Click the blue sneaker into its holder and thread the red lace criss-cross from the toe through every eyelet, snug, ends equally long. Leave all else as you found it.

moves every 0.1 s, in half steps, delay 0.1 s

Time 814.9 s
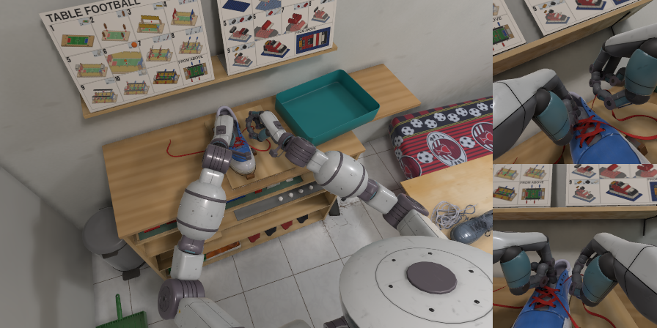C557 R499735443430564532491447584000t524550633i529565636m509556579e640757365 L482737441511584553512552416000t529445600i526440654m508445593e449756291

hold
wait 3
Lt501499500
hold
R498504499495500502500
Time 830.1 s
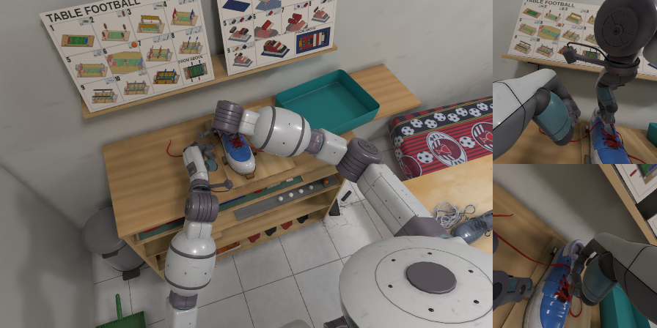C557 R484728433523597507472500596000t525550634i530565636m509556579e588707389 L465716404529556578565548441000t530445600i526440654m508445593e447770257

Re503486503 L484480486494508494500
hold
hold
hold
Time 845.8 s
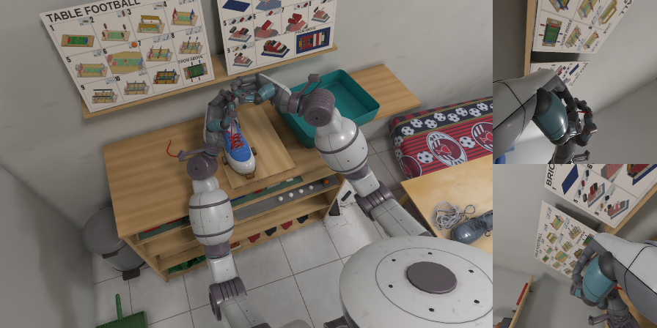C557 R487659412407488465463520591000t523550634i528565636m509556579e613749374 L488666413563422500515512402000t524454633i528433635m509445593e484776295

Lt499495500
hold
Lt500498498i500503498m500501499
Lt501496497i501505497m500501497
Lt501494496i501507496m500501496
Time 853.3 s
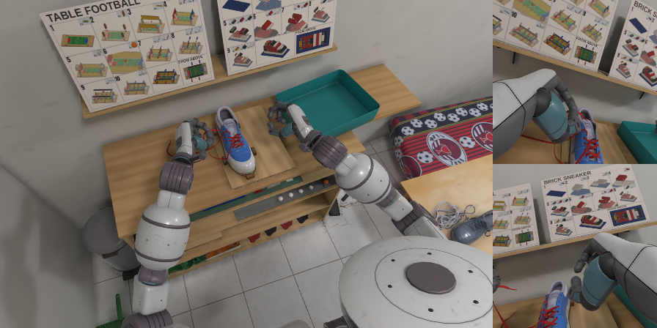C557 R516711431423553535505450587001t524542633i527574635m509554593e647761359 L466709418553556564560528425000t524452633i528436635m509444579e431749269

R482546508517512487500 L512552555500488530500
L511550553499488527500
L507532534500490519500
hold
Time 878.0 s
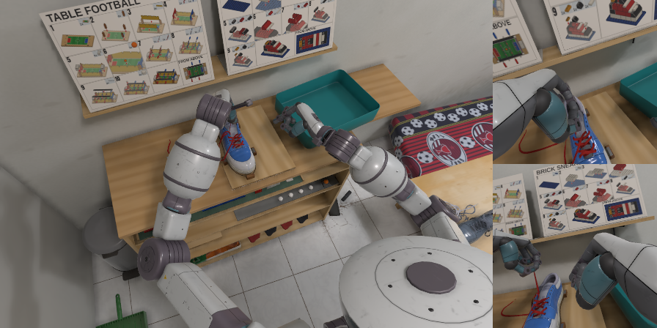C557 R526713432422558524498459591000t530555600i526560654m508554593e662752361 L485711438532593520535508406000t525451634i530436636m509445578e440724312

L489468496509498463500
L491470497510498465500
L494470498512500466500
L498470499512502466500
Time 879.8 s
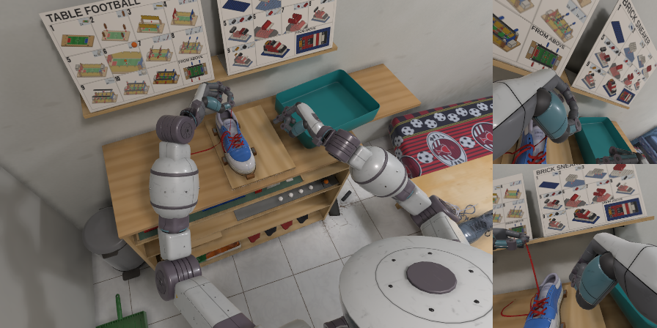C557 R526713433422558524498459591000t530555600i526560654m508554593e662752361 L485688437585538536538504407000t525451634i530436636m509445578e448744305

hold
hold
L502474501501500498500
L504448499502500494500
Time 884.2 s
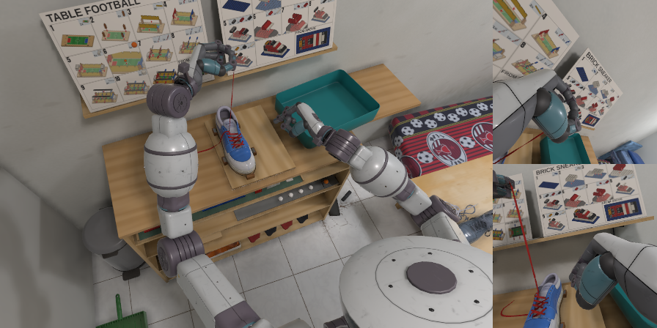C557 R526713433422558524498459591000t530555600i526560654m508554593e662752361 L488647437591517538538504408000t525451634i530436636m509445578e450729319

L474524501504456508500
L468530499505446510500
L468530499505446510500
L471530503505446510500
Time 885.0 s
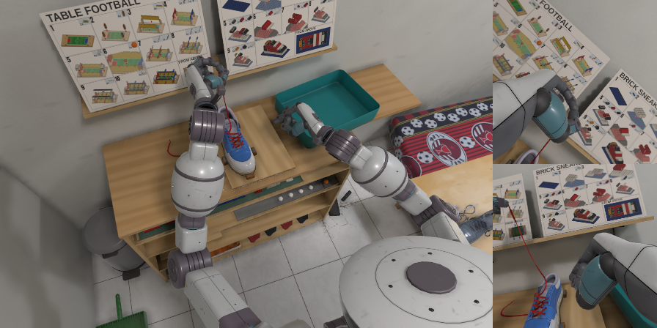C557 R526713433422558524498459591000t530555600i526560654m508554593e662752361 L475659440544522587587515452000t525451634i530436636m509445578e456743313

L483568505498472516500e518538481
L483582505494478517500e513540471
L484586503494480517500e511540468
L487588502495482515500e514542467
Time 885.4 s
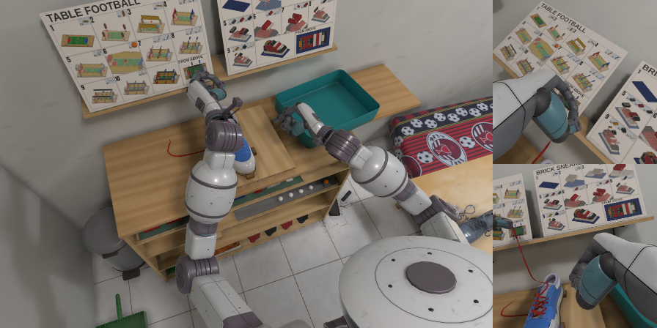C557 R526713433422558524498459591000t530555600i526560654m508554593e662752361 L470673441523527594592524471000t525451634i530436636m509445578e460751309

L488590504495482515500e516540467
L485584505496482518500e515536471
L482584508494484517500e510532472
L473582511490496516500e489518466
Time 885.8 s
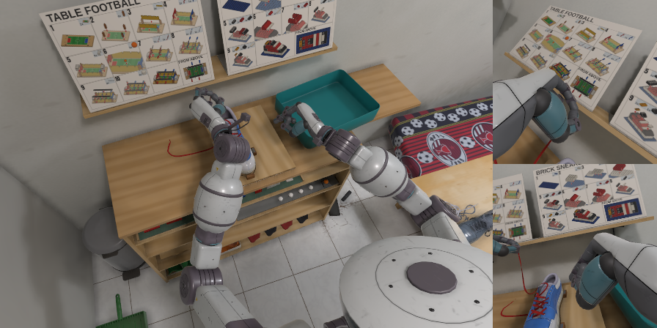C557 R526713433422558524498459591000t530555600i526560654m508554593e662752361 L467692442507532594592535481000t525451634i530436636m509445578e463759303

L467578514486508514500e464502459
L459574515485516514500e445490457
L456570516485518512500e442482460
L453564517485518512500e440474466
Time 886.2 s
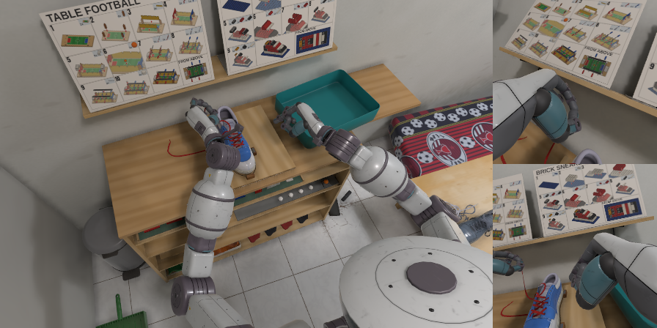C557 R526713433422558524498459591000t530555600i526560654m508554593e662752361 L460708445508542591587542473000t525451634i530436636m509445578e457761295

L453558519485518512500
L446548519486518510500
L445536518489516507500
L442526520490514505500
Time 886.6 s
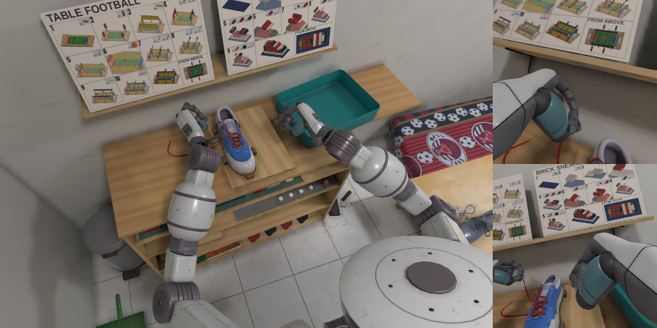C557 R526713433422558524498459591000t530555600i526560654m508554593e662752361 L450720449515551584579546458000t525451634i530436636m509445578e446755289

L441524521490514505500
L441520521490514505500e452444498
L439520521490512505500e454442498
L439518521492512506500e457442502
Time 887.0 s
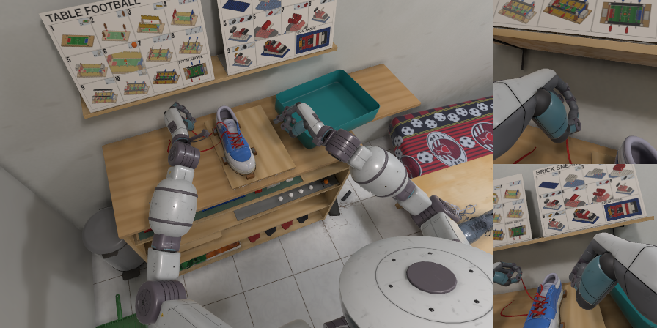C557 R526713433422558524498459591000t530555600i526560654m508554593e662752361 L439726453520558579572545448000t525451634i530436636m509445578e437746288

L441518521492514506500
L441518521490514505500
L445516518490512505500
L462508510
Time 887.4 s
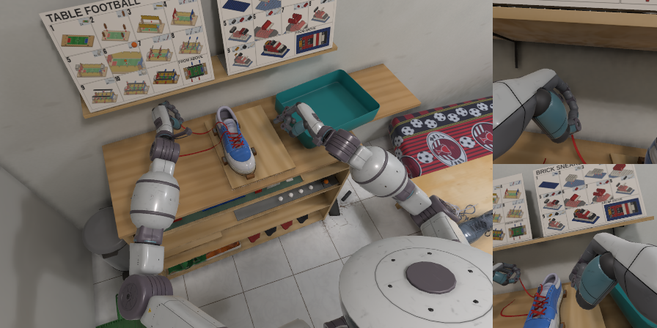C557 R526713433422558525498459591000t530555600i526560654m508554593e662753361 L427731458525564573565544439000t525451634i530436636m509445578e429734289

hold
L500498500
hold
hold
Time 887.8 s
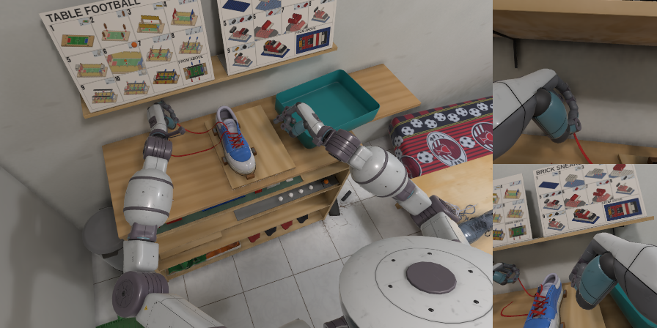C557 R526713433422558524498459591000t530555600i526560654m508554593e662753361 L424732458526565571564544437000t525451634i530436636m509445578e427729290

hold
hold
L503514486492498506500
L508526473482496508500
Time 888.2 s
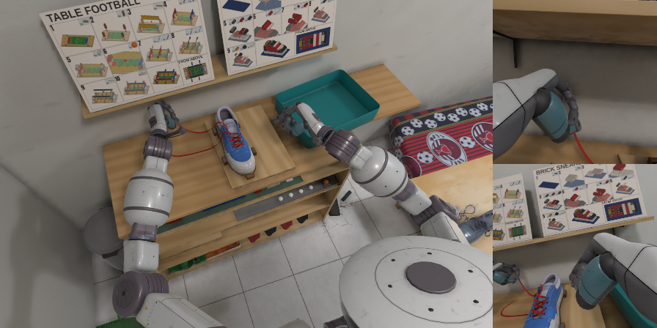C557 R526713433422558524498459591000t530555600i526560654m508554593e662752361 L424732458525566571564544437000t525451634i530436636m509445578e427729290

L511534468478496509500
L513532471475496510500
L512534479473496511500e494482504
L513534488473494511500e498478516
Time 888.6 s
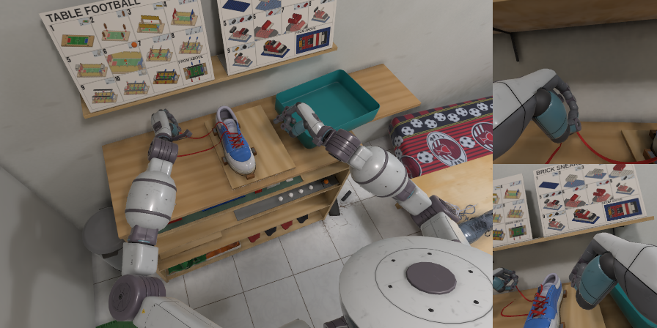C557 R526713433422558524498459591000t530555600i526560654m508554593e662752361 L426740451518578560563538432000t525451634i530436636m509445578e425729287

L513540498470492513500
L516540508467492514500
L517536517467494514500
L519532519470494513500
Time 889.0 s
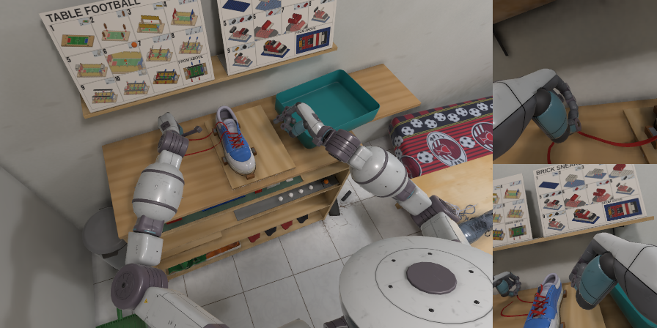C557 R526713433422558525498459591000t530555600i526560654m508554593e662752361 L428748451508590542563528428000t525451634i530436636m509445578e427725293

L519530519473494511500
L519526519474492512500
L515524518478492509500
L514520515483494507500
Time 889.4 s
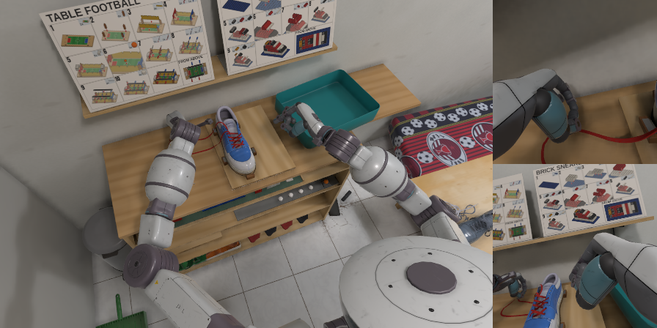C557 R526713433422558525498459591000t530555600i526560654m508554593e662752361 L432755454499597524565519426000t525451634i530436636m509445578e433721305

L511518510488496504500
L513514507492496504500
L511514506494496504500
L511514506495498502500
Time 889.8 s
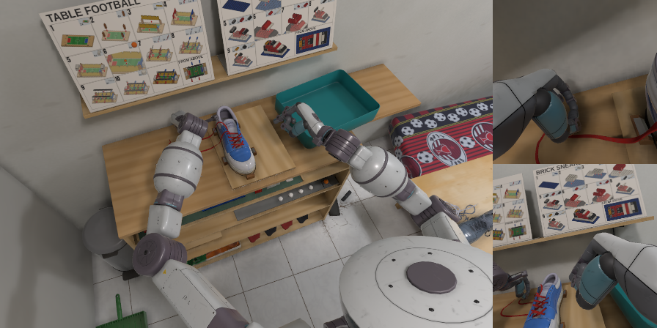C557 R526713433422558525498459591000t530555600i526560654m508554593e662752361 L434759456495599516567515427000t525451634i530436636m509445578e438720312

L507508505496498501500t500494497i500505496m500500503
L501502503t499502498i498497498m500501507
Lt499507500i498491500m500501513
Lt499508500i497490500
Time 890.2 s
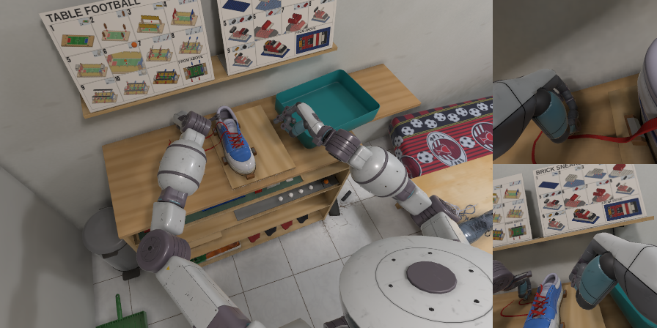C557 R526713433422558524498459591000t530555600i526560654m508554593e662752361 L435760457495599514568514428000t524451632i528434635m509445583e441720315

Lt500506501m500500507
Lt500502500i499497500
hold
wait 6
L500480500e494486500
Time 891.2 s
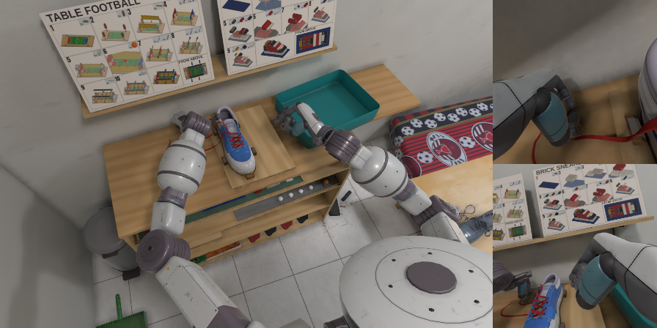C557 R526713433422558524498459591000t530555600i526560654m508554593e662752361 L435760457495599514567514427002t524458633i527425635m509446592e441720315

L497460497500498500500t500501500e489478500
L485458488501488498500
L474478478502474494500
L461492471503464492500
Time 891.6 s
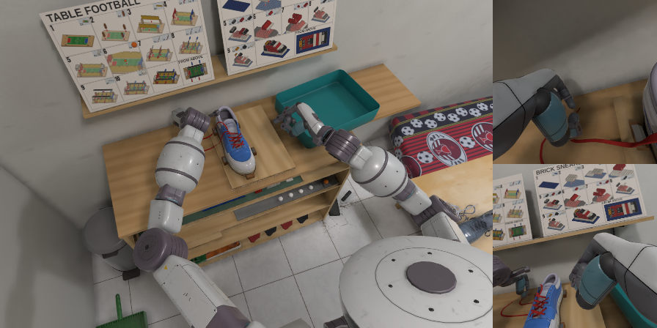C557 R526713433422558524498459591000t530555600i526560654m508554593e662752361 L434754456494599514570514430002t524458633i527425635m509446592e439717315

L456498467501458492500
L454502462501456492500
L454500462503456492500e497498497
L454502462503456492500e496496499
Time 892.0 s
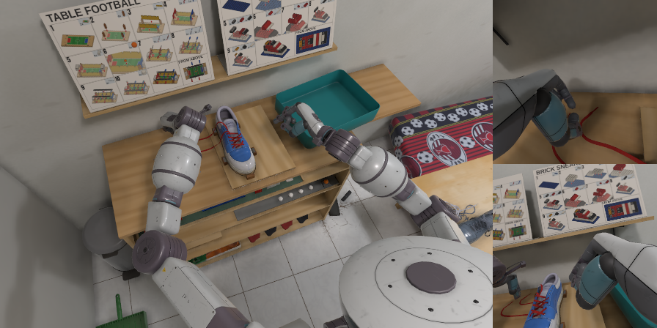C557 R526713433422558524498459591000t530555600i526560654m508554593e662752361 L425753449497599514588510453003t524459633i527425635m509446592e439718314

L456498467501458492500
L474502478499474496500
hold
hold
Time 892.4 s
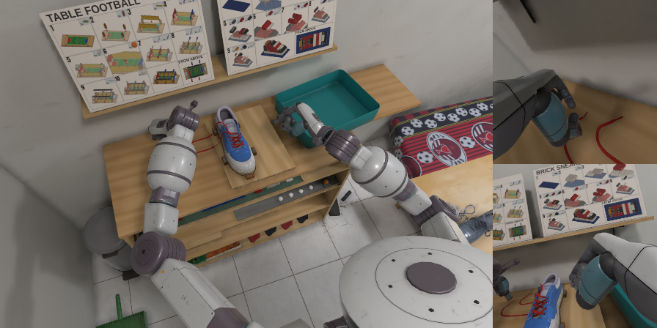C557 R526713433422558524498459591000t530555600i526560654m508554593e662752361 L417753442498599515597505478003t524459633i527425635m509446592e438717313

hold
L501506509500480500500
L499512515500458500500
L503516520499450502500
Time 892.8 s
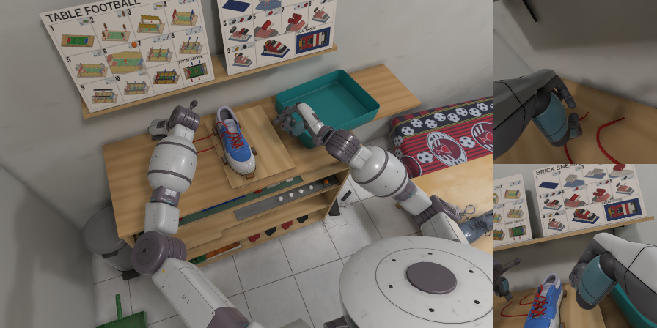C557 R526712432422558524498459591000t530555600i526560654m508554593e662752361 L417754442497599515599505484003t524459633i527425635m509446592e440717315

L502516518499452502500
L502516513499464502500
L500516506499478502500
L499520502499488502500
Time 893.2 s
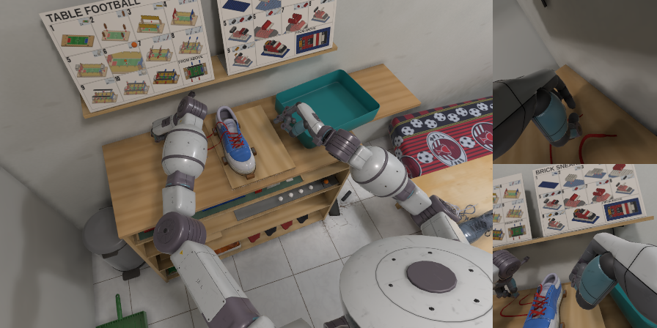C557 R526713433422558525498459591000t530555600i526560654m508554593e662752361 L417757446493599513599505516003t524459633i527425635m509446592e452714328

L499520502
L501514503
hold
hold
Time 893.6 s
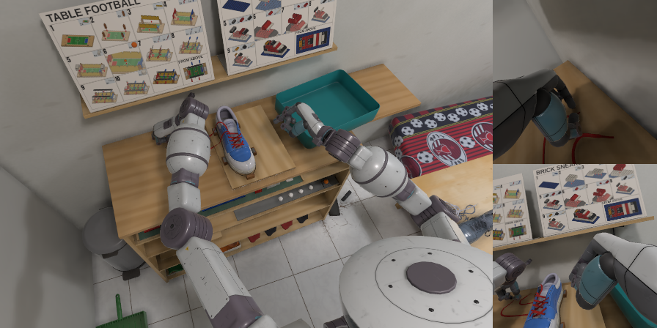C557 R526713433422558524498459591000t530555600i526560654m508554593e662752361 L417761446492599512598505521003t524459633i527425635m509446592e456715330

hold
L499504497
L499510497
L498512499
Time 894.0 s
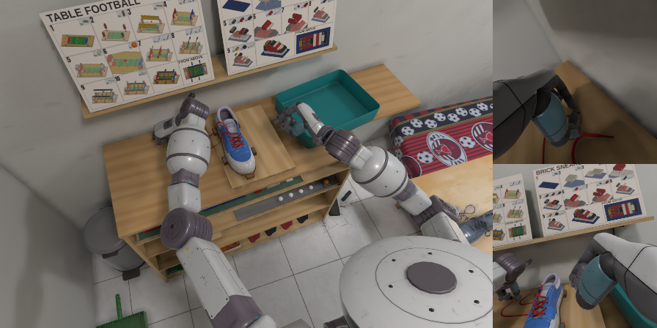C557 R526713433422558524498459591000t530555600i526560654m508554593e662752361 L417762446492599512598505521003t524459633i527425635m509446592e456715330

L500512500
L501512498
L499512497
Lt500500501
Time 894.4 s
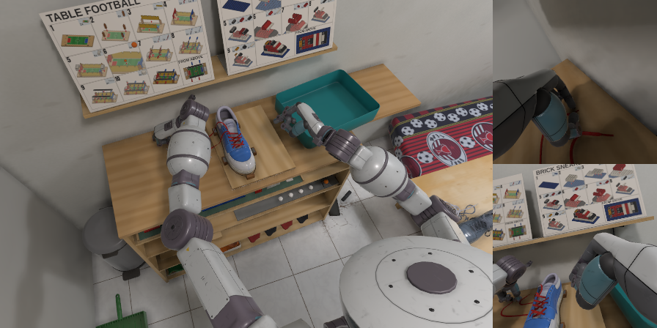C557 R526713433422558524498459591000t530555600i526560654m508554593e662752361 L417763446492599513598505521002t524458632i527425635m509446592e456716330

hold
Li500502500
Lt500496501i501505500
hold
Li501505500
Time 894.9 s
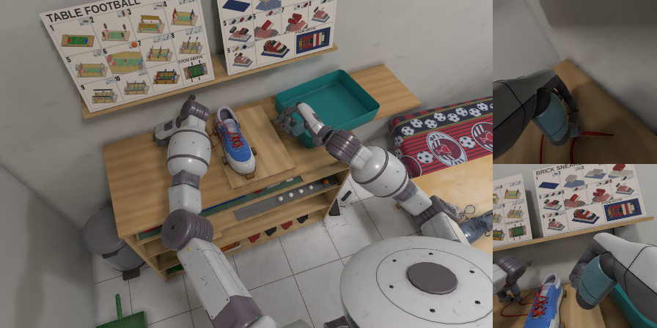C557 R526713432422558524498459591000t530555600i526560654m508554593e662752361 L417763446492599513598505521000t525456633i527428635m509446592e456716330

Lt499497501i500505500
Li500505500
Lt499497501
Lt500497501
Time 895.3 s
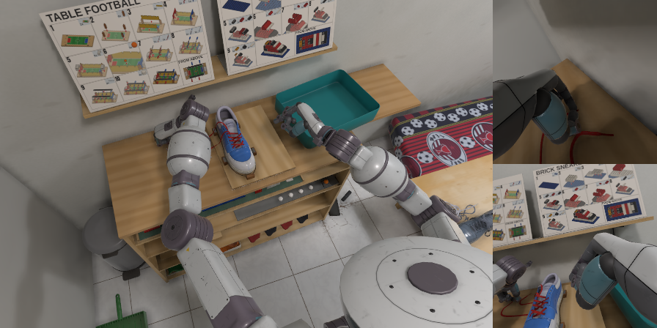C557 R526713432422558524498459591000t530555600i526560654m508554593e662752361 L417763446492599513598505521000t524453633i528434636m509446592e456716330

Lt500496501i501504499
Lt500496500
Lt500496500
Lt500499499i500502498
Lt500497498i500504497m500500498
Lt501496498i501505497m500501496
Lt500495498
Lm500500496
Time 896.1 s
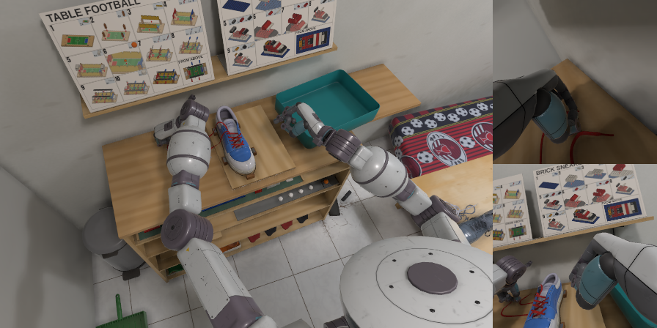C557 R526713432422558524498459591000t530555600i526560654m508554593e662752361 L417763446492599513598505521000t524451633i528435636m509446591e456716329

Lm500500496
Lm500500496
Lm500500496
L498508499i501506497m500500496
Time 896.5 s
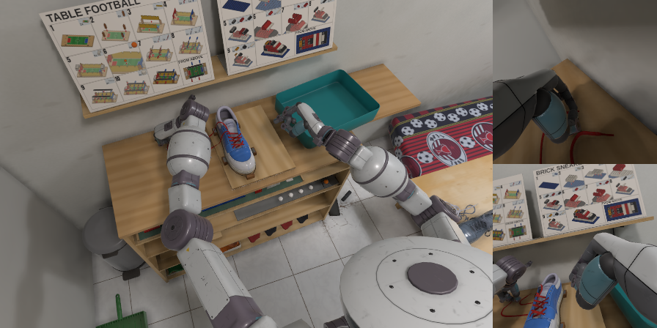C557 R526712432422558524498459591000t530555600i526560654m508554593e662752361 L417763446492599513598505521000t524451633i528435636m509446585e456716329

L498502499t501492496i501508495e494494498
L498494499t501491496i501509495m500499497
L498484499
L500474500m500499498
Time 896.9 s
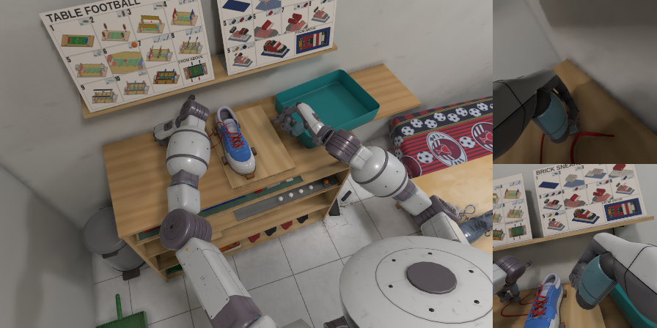C557 R526713433422558524498459591000t530555600i526560654m508554593e662752361 L416763446492599512598505521000t524451633i528435636m509446581e455715329

L500470500t501494497i502507496m500499498
L502474501t500496498i501504497
hold
L500496500
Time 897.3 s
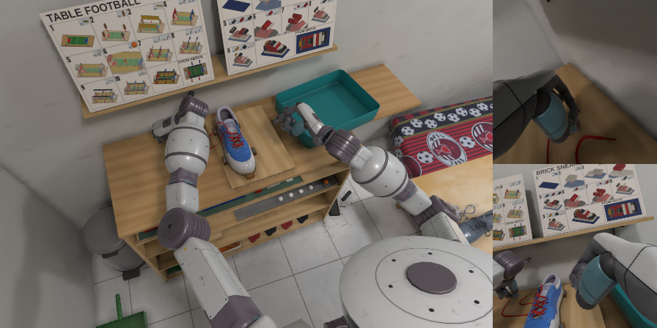C557 R526713433422558524498459591000t530555600i526560654m508554593e662752361 L417758446492599513598505521000t525451633i528435636m509444579e454713329

hold
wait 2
Rt499501509i498510503
Rt497491533i496533505
Rt494463552i496553503
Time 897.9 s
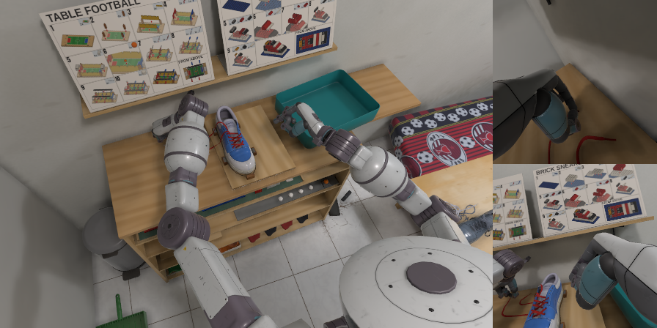C557 R526713433422558524498459591000t530555601i526561654m508554593e662752361 L417757446492599512598505521000t524451633i528435636m509444578e454713329

Rt493440543i498551499
Rt495441520i500538495
Rt498465501i500520495
Rt499484497
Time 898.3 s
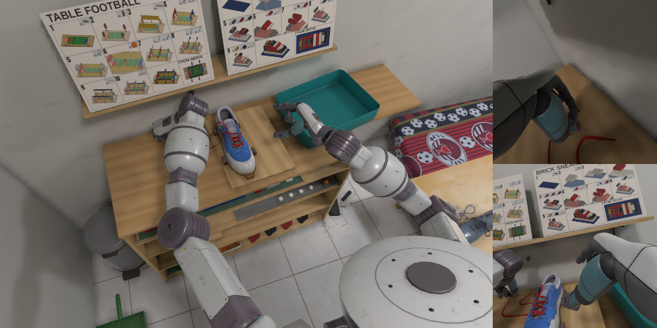C557 R526713433422558524498459591065t522502655i522619656m508554593e662752361 L417757446492599512598505521000t524451633i528435636m509444578e454713329

hold
hold
hold
R506498500496492501500t500503501i500497501 L494486481511512500500
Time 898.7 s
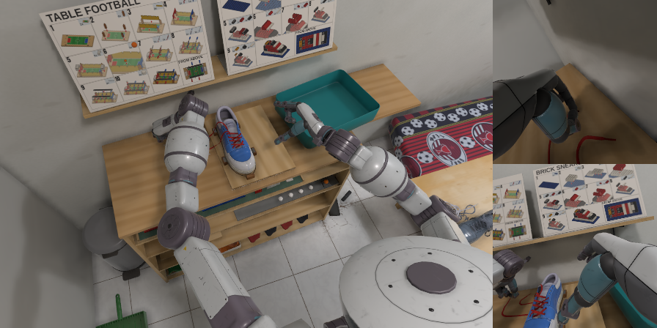C557 R526713433422558524498459591084t521486652i522626654m508554593e662752361 L417757446492599512598505521000t524451633i528435636m509444578e454713329

R511494500492486499500t500506502i500493501e538462512 L491470461522522499500
R514490497490482499500t500510501i500490500 L482458443528528499500i501505497
R517490495490478499500t500511501i500490500 L486450440530532498500t500495498i501506497
R520492499490476499500t500511500i500491500 L489448436532534499500t501494497i502507496
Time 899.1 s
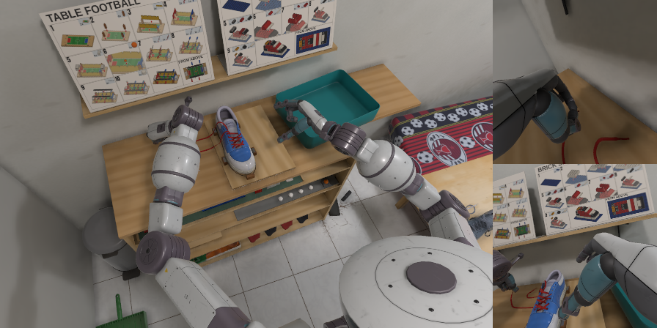C557 R528712432421560513489464593071t522494654i522616655m508554593e668746363 L415750438494596528600504506000t524451633i528435636m509444578e440720314

R521492501490476499500t499510500i499490500 L494442439533534497500t501493497i502508496e416518366
R519492500487476500500t500510500i500489496 L500438441534536493500t501492496i502509495
R518490498487476500500t500510499i500490492 L506432443535538485500t501491495i501509494
R517490500488476498500t500510495i501492487 L511428445537538479500t500491495
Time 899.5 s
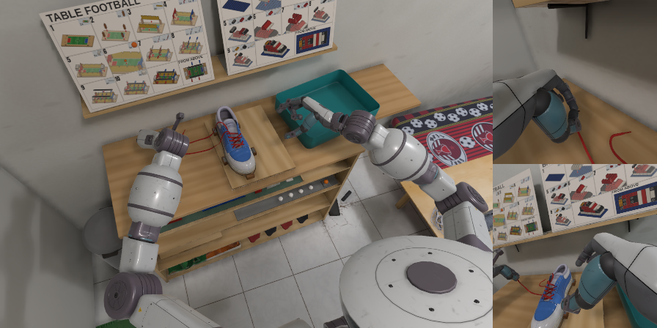C557 R532710431420560495473472592051t521507654i522603653m508554593e677736365 L415738427506586550598503482000t525451633i530436636m509444578e424724288

R517492500488476498500t501510489i502492485 L517422447538538477500e455496382
R517492500488476498500t502510484i503492488 L523420449538538477500e461490388
R515490501488476498500t502507485i502491494 L526418452538538477500e469488397
R513488500487476500500t501508490i501490498 L528418453538538477500
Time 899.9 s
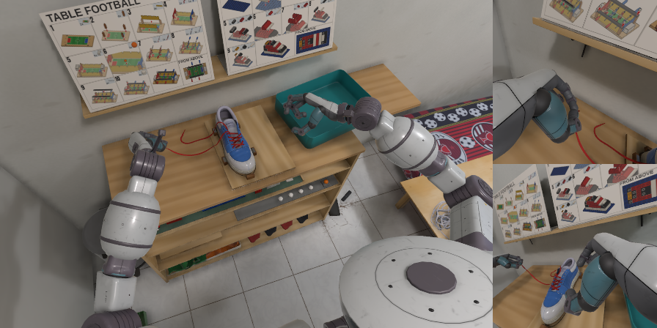C557 R536708430424560476457480588032t523521640i525591636m508554593e681728367 L420721417533568565590498457000t526451633i530436636m509444578e414724264

R511490500487476500500t500508496i501490500 L530420458538538477500
R508490501490478499500t500510498i501495500 L534420463536538477500
R508488501490478499500i501495500 L542420471532536477500
R508488501487480502500t501505500i501496500 L550422478525534477500
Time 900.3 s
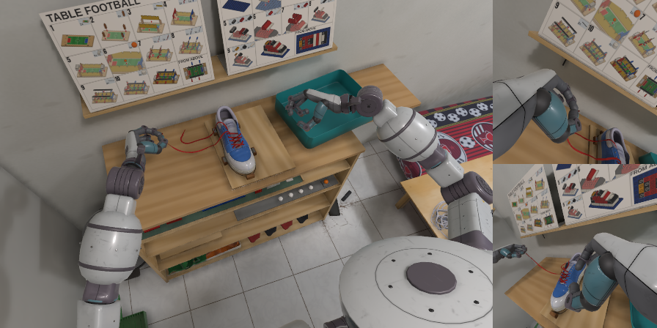C557 R538706429429558459443487581017t524531634i526582635m508554593e678726370 L428704408559545567576499435000t526451633i530436636m509444578e411722248

R508488501485486507500t500506500i500496500 L560424486521534478500
R506490500483492511500t500498500 L568424493519534477500
R506488500483496513500t500501498i500496498m500500498 L573424497519532477500
R505488498485496514500t500499500i500500499m501500500 L575426499517532476500
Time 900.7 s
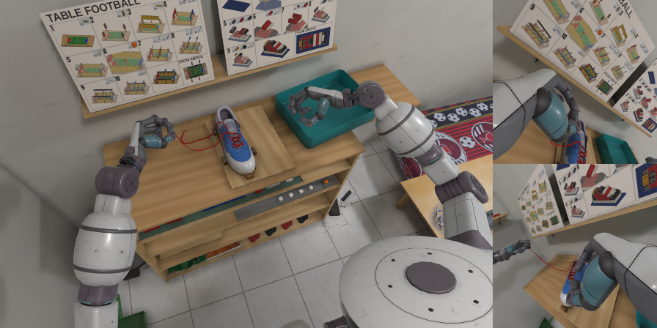C557 R540702428430549447436492577011t524535633i526577635m508554593e674728371 L442687405579525556558499419000t526451633i530436636m509444578e411722248

R504488499485496514500t500503500i500501500m500500501 L575428499516532478500
R503486499483496513500t500504501 L576432502516534478500e526532563
R500486500483496513500t500502499i500498500m499500500 L577436504516534478500
R500484500485496514500t500501500i500500501 L576444508516528480500
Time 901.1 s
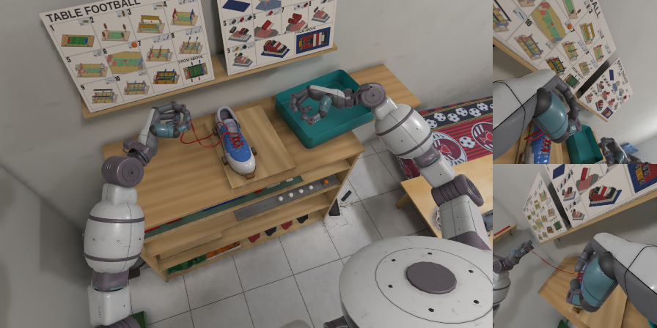C557 R540699427428535440435495576008t524537633i526578635m508554593e673731370 L458672404592507538538501408000t526451633i530436636m509444578e415728259

R498486499485496514500i500500501e490512499 L576456512514522484500
R498484499483496513500t500501500i500501500m501500500 L577466517513516488500t500492496i500508495
R498484499483496513500 L575476521510510489500t500493497i500507496
R498484499485496514500t500501500 L575484523510506491500t499496498i499504497
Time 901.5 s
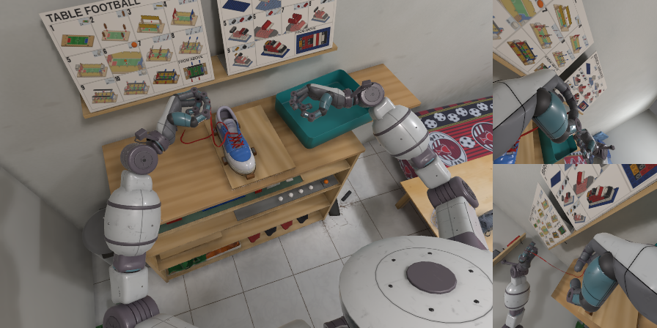C557 R540695427427521435433497574007t524538633i526577635m508554593e670734370 L474662406597494524525507403000t525451633i529436636m509444578e422735273

R498484499485496514500 L575490527510504491500
R492482497483496513500 L575494529509504493500
R484480498483496513500 L575496529509506493500e538520548
R468476499482500521500 L575494527509506493500
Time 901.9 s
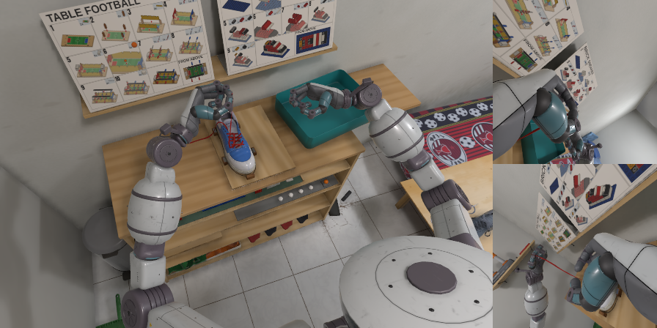C557 R539691427428506431431500572007t524539633i526577635m509554593e667738370 L490660412597487520522512403000t524451633i528435636m509444578e430740283

R453476500478508539500 L573494528510504491500
R438476501473516552500 L560496523509504493500
R425472501471518558500 L531500513
R420468497471518558500e368602448
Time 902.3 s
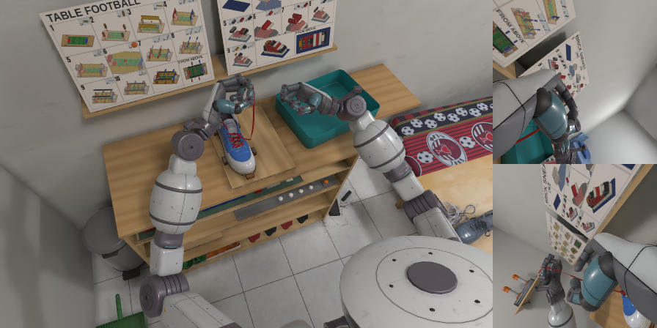C557 R528684428426475437437493577007t524539633i526577635m509554593e655751366 L504659417597481515519518403000t524451633i528435636m509444578e439744293

R424472492471514551500
R435478485473508546500
R448482479475502540500
R452488474477498534500
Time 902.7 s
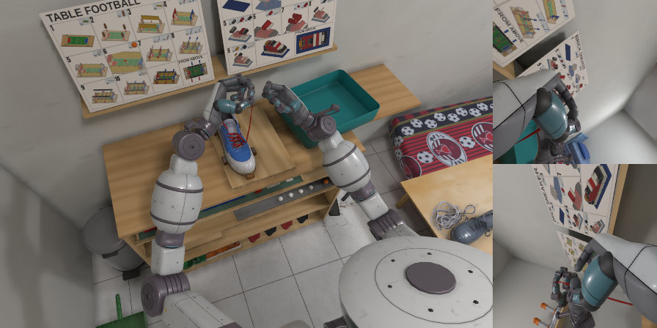C557 R514677426437440451446488583007t524539633i526577635m509554593e627769355 L503658417597481515519518403000t524451633i528435636m509444578e440745293

R456488474478496532500
R463490478482496527500
R481494489490498516500
hold
